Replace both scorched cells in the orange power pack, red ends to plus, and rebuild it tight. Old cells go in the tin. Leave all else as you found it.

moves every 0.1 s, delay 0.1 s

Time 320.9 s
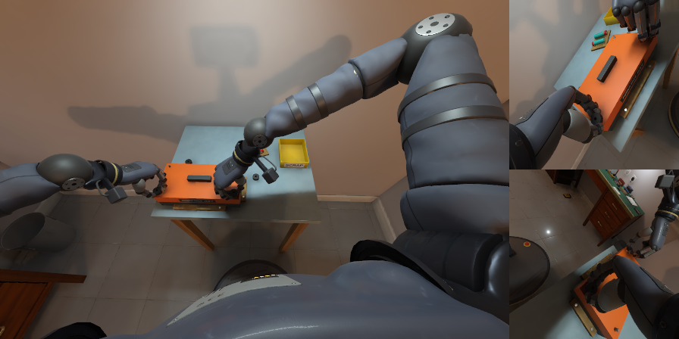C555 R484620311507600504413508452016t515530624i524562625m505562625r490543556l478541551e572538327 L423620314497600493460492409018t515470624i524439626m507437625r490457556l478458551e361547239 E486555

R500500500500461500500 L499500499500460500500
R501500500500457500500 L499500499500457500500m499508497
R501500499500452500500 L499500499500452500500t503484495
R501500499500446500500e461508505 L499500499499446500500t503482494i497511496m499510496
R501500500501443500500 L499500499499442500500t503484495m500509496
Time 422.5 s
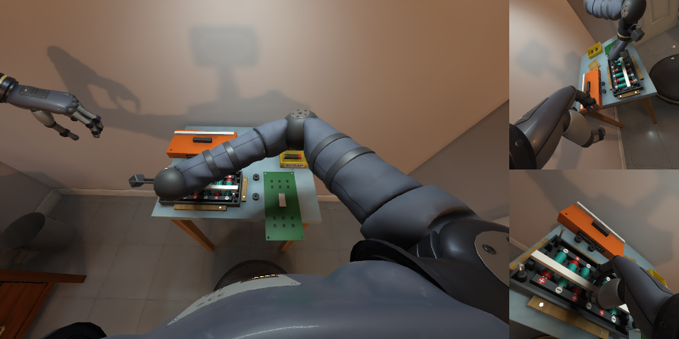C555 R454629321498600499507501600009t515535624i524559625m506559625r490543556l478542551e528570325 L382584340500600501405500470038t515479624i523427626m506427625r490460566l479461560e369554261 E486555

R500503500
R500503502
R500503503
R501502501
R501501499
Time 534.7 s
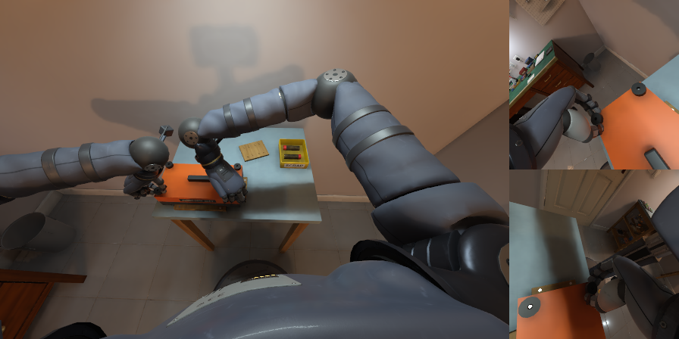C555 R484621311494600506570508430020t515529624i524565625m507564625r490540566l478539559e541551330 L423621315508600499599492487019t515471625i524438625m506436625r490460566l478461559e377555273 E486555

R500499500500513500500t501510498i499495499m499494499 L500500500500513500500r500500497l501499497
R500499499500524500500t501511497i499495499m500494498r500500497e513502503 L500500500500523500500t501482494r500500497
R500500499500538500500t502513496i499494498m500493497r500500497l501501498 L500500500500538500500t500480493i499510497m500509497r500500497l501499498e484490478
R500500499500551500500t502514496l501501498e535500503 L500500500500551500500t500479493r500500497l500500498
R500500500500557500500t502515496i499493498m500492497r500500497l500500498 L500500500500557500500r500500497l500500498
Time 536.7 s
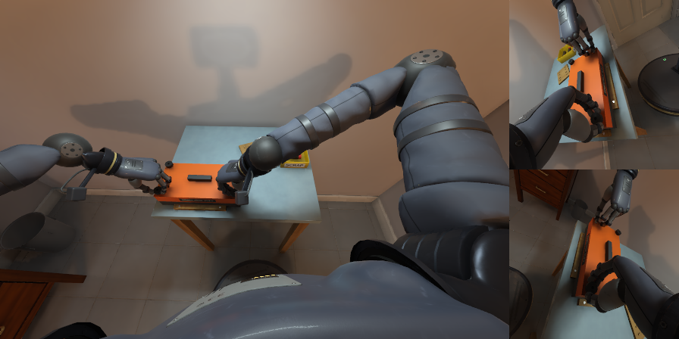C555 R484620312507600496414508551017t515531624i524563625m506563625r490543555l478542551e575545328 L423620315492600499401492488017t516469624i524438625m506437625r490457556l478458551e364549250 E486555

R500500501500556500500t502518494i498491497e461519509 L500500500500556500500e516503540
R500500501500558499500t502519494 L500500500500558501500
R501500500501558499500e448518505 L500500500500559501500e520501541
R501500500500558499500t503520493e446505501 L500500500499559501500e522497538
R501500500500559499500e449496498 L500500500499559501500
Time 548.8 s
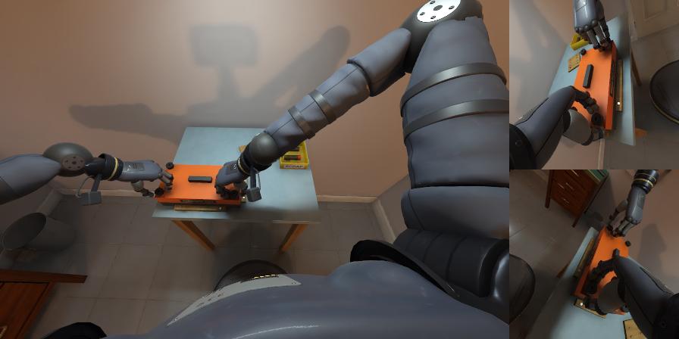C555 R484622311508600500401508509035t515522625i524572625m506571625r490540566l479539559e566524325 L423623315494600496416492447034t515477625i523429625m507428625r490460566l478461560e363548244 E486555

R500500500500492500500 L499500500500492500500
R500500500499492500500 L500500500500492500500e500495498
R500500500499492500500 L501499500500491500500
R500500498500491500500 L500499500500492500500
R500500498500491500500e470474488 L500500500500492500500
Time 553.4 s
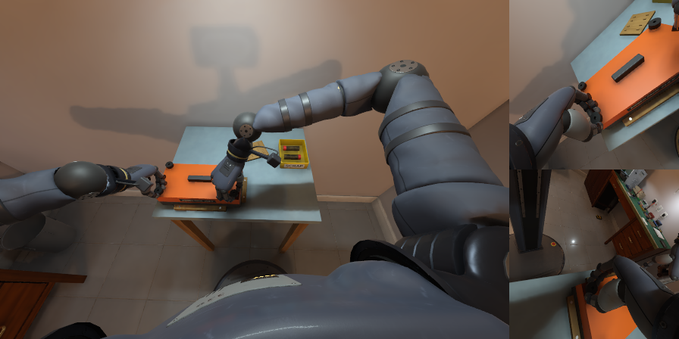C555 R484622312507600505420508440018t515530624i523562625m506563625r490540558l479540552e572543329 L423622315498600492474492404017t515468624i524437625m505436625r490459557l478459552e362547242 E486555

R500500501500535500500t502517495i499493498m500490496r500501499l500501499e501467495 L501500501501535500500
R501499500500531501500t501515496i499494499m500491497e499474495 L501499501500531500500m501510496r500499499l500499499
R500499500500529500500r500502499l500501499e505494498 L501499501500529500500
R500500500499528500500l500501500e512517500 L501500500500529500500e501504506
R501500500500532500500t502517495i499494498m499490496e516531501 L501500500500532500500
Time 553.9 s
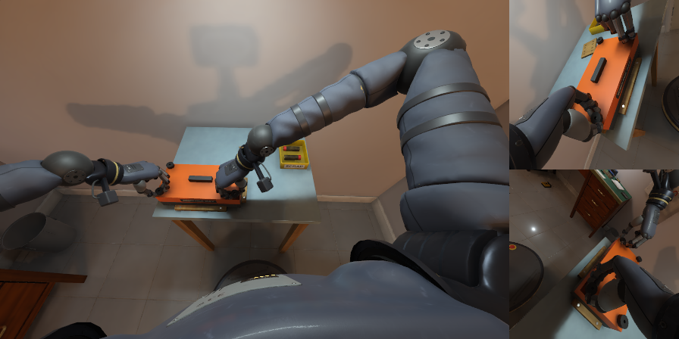C555 R484623311508600500401508493018t514529624i523561625m507562625r490542556l478542551e575538327 L423623315494600495425492434017t515468624i524437625m506437625r490458556l478458551e363546243 E486555

R501500500500537500500t503520494i499493498m499489496 L501500499500537500500e503510514
R500500501500541500500t503521493i499492497m499488495 L501500499500541500500
R500500501500547499500 L501500499500547500500
R500500500501553499500 L501500499500553500500e512504536
R501500500501556500500 L501500499500556500500
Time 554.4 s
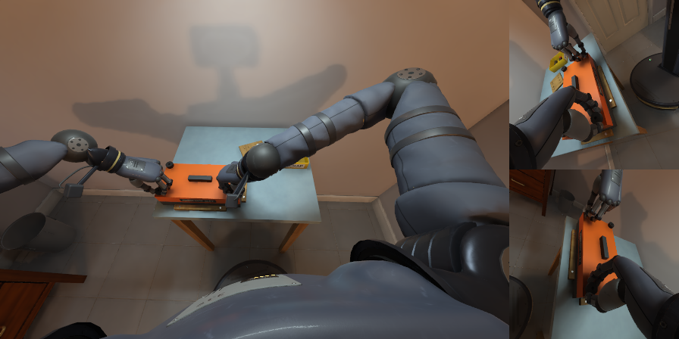C555 R484622312506600494426508567017t514530624i524561625m506563626r490543556l478542551e572553329 L423622315492600501401492508017t515468624i524437625m506437625r490458556l478458551e366550254 E486555

R501500500500558500500 L501500499500557500500e519501540
R501500500500559499500e448522503 L501500498500558500500
R501500500500558499500e444501501 L500500498500559501500
R501500499500558499500e446486499 L500500498500559501500
R501500499500558498500e451476497 L500500498500558501500
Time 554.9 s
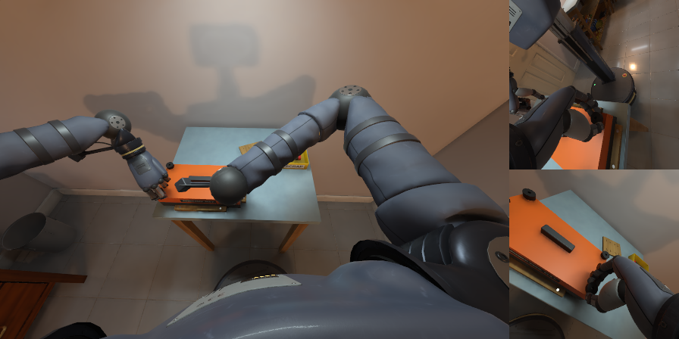C555 R484623312497600492524508597017t514530624i524561625m506562625r490543556l478542551e547558330 L423623315498600508460492591017t516469624i524437625m506437625r490458556l478458551e377550273 E486555

R501499499500541498500e466478496 L500500499499541501500
R500499499500518499500 L500499499499518501500
Rt503520494i499493498
Rt503519494
Rt503515495i499495498m500490495
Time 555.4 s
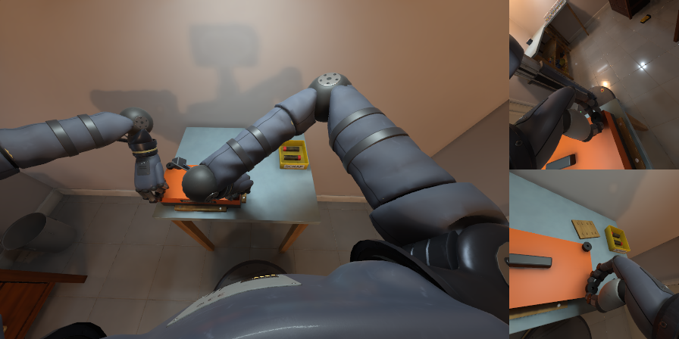C555 R484623312495600494557508582017t514530624i524561625m506563626r490543556l478542551e539553330 L423623315501600507495493600017t516468624i524437625m507437625r490458556l478458551e381549278 E486555

Rt503514496m500490496
Rt502509497i499497499m500493497 Lt499486496i498506498m500506498
R500499499500499500500t500502500i500499500m500498500 L500500499501499501500t500497499i500502499m500501499
R500499499500496500500t500499500i500501500m500501500 L500500499501496501500t500501500i500499500m500499500
R500500499500489500500t500498500i500502500m499502500 L500499499500488501500t500502500i500498500m500498500
R500500500500477500500t500497500i500503500m499503500e508488501 L500500499500477501500t500503500i500496500m500497500
R499500500500460500500t500495500i500505500m500506500r500500501l500500501 L500500500500461500500t500506500i500495500m500495500r500500501l500500501
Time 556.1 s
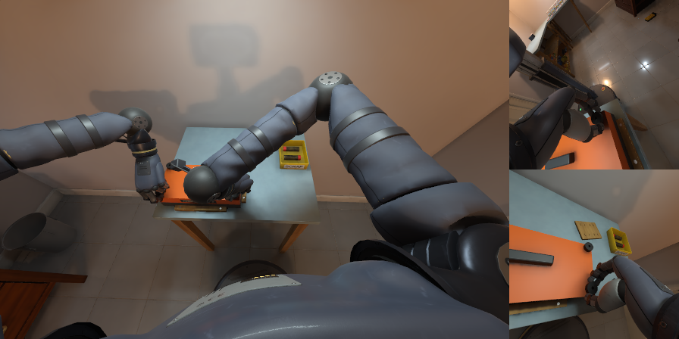C555 R484623312496600493547508588022t515527624i524564625m506565626r490543556l478542551e541550330 L423623315499600507483492598022t516472625i525435625m507435625r490458556l478458551e379550276 E486555

R499500500500448500500t500495500i500506500m500506500r500499502l501498503 L499500500500447500500t500507499i500494500m500495500r500500503l500502504
R500499499500443500500i500505500r500498506l501497504e539478501 L499500499500442500500t499505499i499497500m500496500r500501504l501503504e478501466
R500499499500441500500r500499504l500499504 L500500500501441500500t499502500r500502506l501501503
R501499499500441500500l500499503e548478496 L501499500501441500500r500500504
R501499500500442500500r500500502 L500500500500442500500t500499500r500500504l500500502
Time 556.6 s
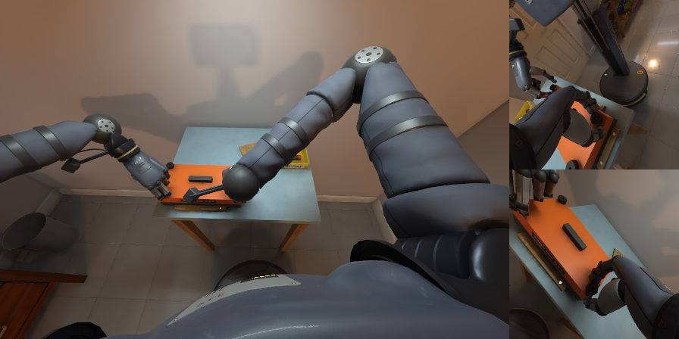C555 R484623311504600493452508587034t514522624i524571625m506571626r490541561l478540556e561539330 L423623315492600503408492539035t515479624i524429625m507429625r490459562l478460555e368551259 E486555

R500500500500445500500m501500499l500500502e530476491 L500500500500445500500r500500502e485494463
R500500500499449500500r500500502l501500502 L500500500501449500500r500500502l500500502
R500499500499465501500r500500502 L500499500501465499500r500500502
R499498501499482501500r500500502l500500502 L500499500501481499500l501500502
R500500501499490500500l500500501 L500500500500489500500r500501501
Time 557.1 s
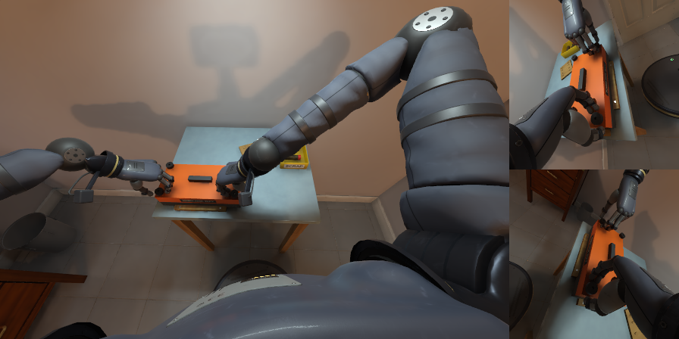C555 R484622311508600499403508522034t514522624i524571625m507571625r490541564l479539558e568527326 L423622315493600497410492458034t515477624i524429625m507429625r490459565l478460558e363548245 E486555

R500500501500491500500r500499501l500500501 L500500500500491500500
R500500500500491500500r500499501 L500500500500492500500l500501501
R500500500500491500500e489484496 L500500500500492500500
R500500500500491500500 L500500500500491500500
R500500500500492500500 L500500500500491500500
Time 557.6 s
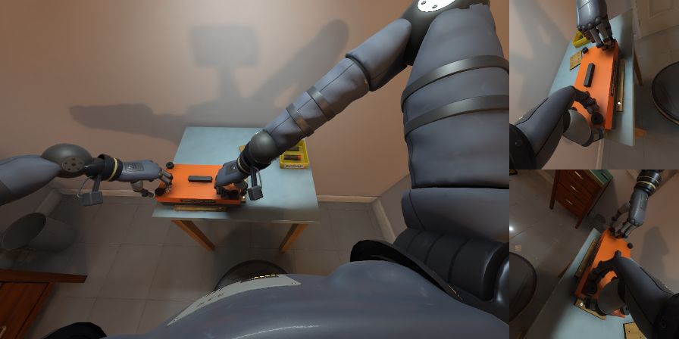C555 R484622312508600500400508504034t514522624i524571625m507571625r490540566l479539560e562519324 L423622315494600496418492443034t515477624i524429625m507429625r490460566l478461559e363548243 E486555

R500500499500492500500 L500500500500491500500
R501500498499491500500 L500499500500491500500e500495498
R500500499499491500500 L500499500500491500500
R498500503502492500500e489493495 L500500500500491500500
R499501502501491500500e522520509 L500501499500491500500
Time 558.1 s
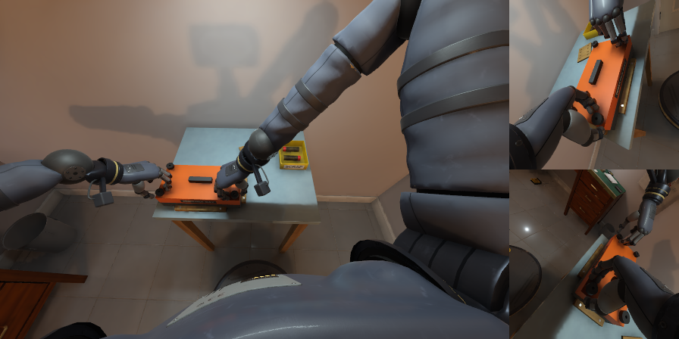C555 R484623311508600501401508488034t514522624i524571625m507571625r490540566l479539560e552511320 L423623315495600494429492430034t515477624i524429625m507429625r490460566l478461560e362548242 E486555

R501500499499483500500 L501500500500484501500
R502499498499473500500e552572522 L502499502500474501500e498508495
R503500500500468500500e537572515 L501500501500468500500
R501500500500465500500e517562509 L499500499500465500500
R500500500500461500500 L498500499500461500500
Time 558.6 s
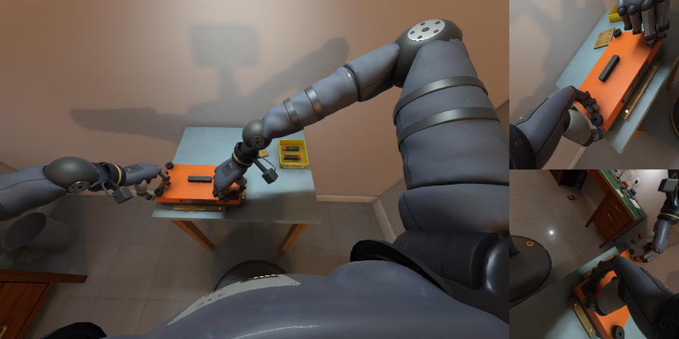C555 R483623311507600504415508449034t514522624i524571625m507571625r490540566l479539560e571543328 L423623315497600493464492407034t515477624i524429625m507429625r490460566l478461560e361550240 E486555

R500500499500456500500 L499501500500457500500
R500500500500451500500 L500500501500451500500
R501500500500446500500e461512505 L500500501500445500500
R501500500500442500500e456504503 L500500500500442500500e517509547
R500500500500441500500 L500500500500441500500
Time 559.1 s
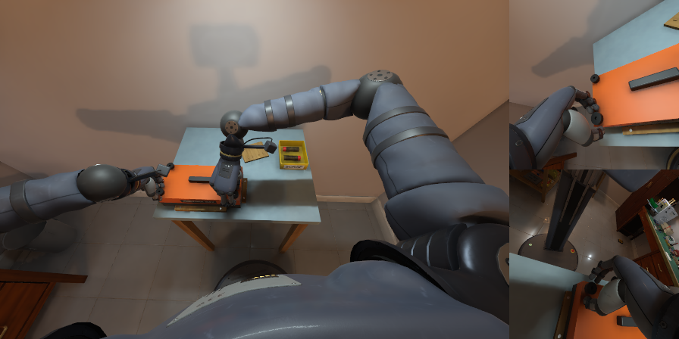C555 R484623311501600508487508401034t514522624i524571625m507571625r490540566l479539560e556552331 L423623315505600493550492414034t515477624i524429625m507429625r490460566l478461560e367555257 E486555

R500500500501441499500e456497498 L499499499499441501500e524508546
R501500500501441499500 L500500499499441501500e524504541
R501500501501456499500 L501500499499456501500e520498530
R501500501501480500500 L501500499499480500500
R501500500501495500500 L500499499499495500500
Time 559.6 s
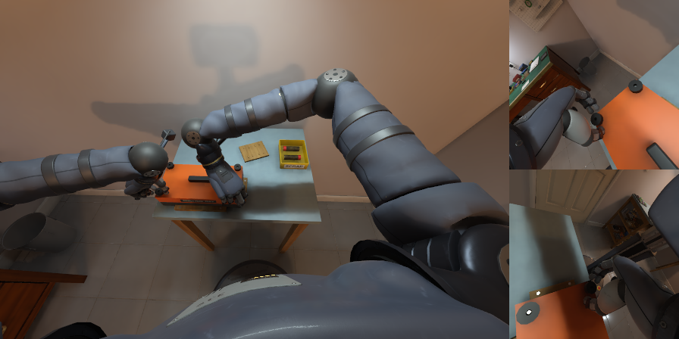C555 R484623311494600505572508431034t514522624i524571625m507571625r490540566l479539560e540551330 L423623315508600500599492489034t515477624i524429625m507429625r490460566l478461560e377556273 E486555

hold
hold
hold
Rt501505500i500496500m500496500 Lt500496500i500503500m500504500
L501500500
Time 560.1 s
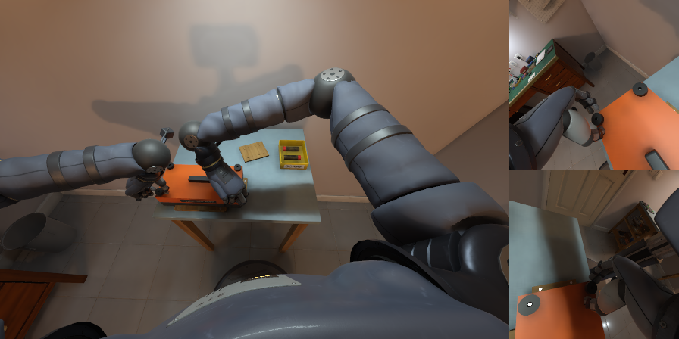C555 R484623311494600506573508432032t515523624i524570625m507570625r490540566l479539560e540551330 L423623315508600499599492490032t515477624i524430625m507430625r490460566l478461560e377556274 E486555

R500500500500501500500t500505500i500496500m500496500 Lt500496500i500503500m500504500
Rt500504500i500496500m500496500 L500500500500501500500t500497500i500503500m500504500
Rt500504500i500496500m500496500 Lt500497500i500503500m500504500
Rt500504500i500495500m500496500 Lt499497500i500503500m500504500
R500499500500501500500t500500499i499500500m499500500 L500500500t499501500i500503500m500504500
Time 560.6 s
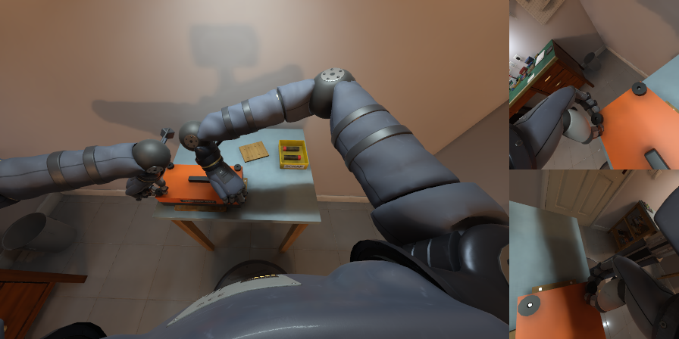C555 R484623312494600506572508431021t515529625i524564626m507565625r490540566l479539560e540551330 L423623315508600499599492489022t515472624i524435625m507436625r490460566l478461560e377556274 E486555

Rt501508498i499497499m499497499r500500499l500500499 L500500500500501500500i500503501m500499500
R500500500500503500500t501516495i499493498m499493497r500500497l501500497 L500500500500503500500i500503501m500499500
R500500500500506500500t501514496 L500500500500506500500i500505500
R500500499500513500500t501514496i499492498r500500497l501501497 L501500500500513500500i500507500
R500500499500523500500r500500497 L501500500500523500500t500496499i499503499m500502499
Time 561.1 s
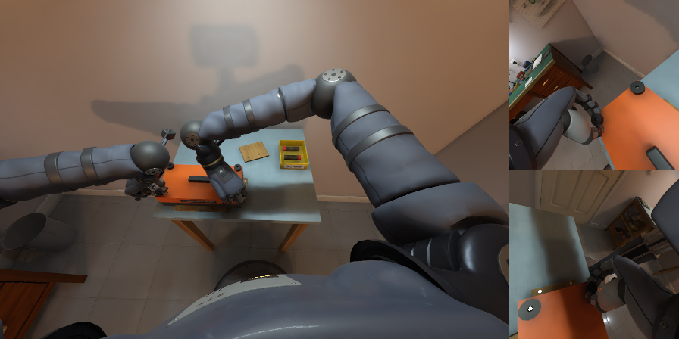C555 R484623312495600506564508424017t515531624i524564625m506563624r490540563l479539557e541551330 L423623315507600498597492479022t515474624i524439626m507435625r490460566l478461560e377556272 E486555

R500500499500538501500r500500497l500500498e525502503 L501500499500538500500t501491498i499505498m500505498r500500498l501499498e485491478
R500500499500551501500r500500497l500500498 L501500499500551499500t501486497i498507497m499506498r500500497
R500500499500557500500e541500502 L501500499500557499500t501484496i498509497m499506498r500500497l501500497e476490456
R499500499500557500500t503515496r500501497l500501498 L500500499500558500500t501483495i498510496m499507497r500500497l500500498
R499500499500555500500t503516495i498492497m500494498l500501498e541492497 L500500499501556500500t501482494i498512496m500508497r500500497l500500498e487497471
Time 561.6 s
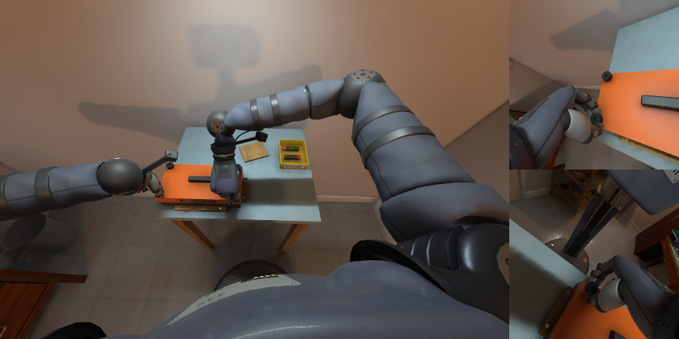C555 R484623312502600508480509402017t514531624i524563625m506563624r491540558l479540553e559551331 L423623315503600492544491411018t516471624i523439626m506438624r490460563l479461556e366551254 E486555

R499500500500553501500t503519494i498490497m500492498l500501498 L500500499501554500500t500481494m500508497r500500497l500500498
R499500500500548501500t503520493m500492497r499501499e530485494 L499499499501549498500r500500497l501499498e491491467
R499499500500542501500i498490497l500501499e519476495 L499499499500542499500l501499498
R499500500500538500500r499501499e509469495 L499500499500538499500r500499497l500499498
R499500500500535500500 L499500500500534499500
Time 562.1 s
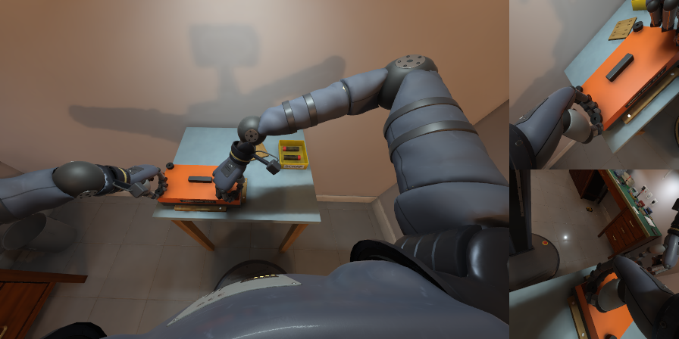C555 R484623311507600504413508451016t514531624i524563625m506562625r490542556l478542551e572541328 L423623315496600492461491408017t515470624i523439626m506438625r490460558l479459553e362547241 E486555

R499499500500531500500e501476496 L499499500501530499500
R499500500500528500500r500502500e504492498 L499500500500528500500t500482494m500509496r499499499l500499498
R500500500500527500500e511513500 L499500500500528500500e502505504
R500500500500531500500e517530501 L499499500500531500500
R500500500500537500500 L499500500499536500500r500498499e502509513
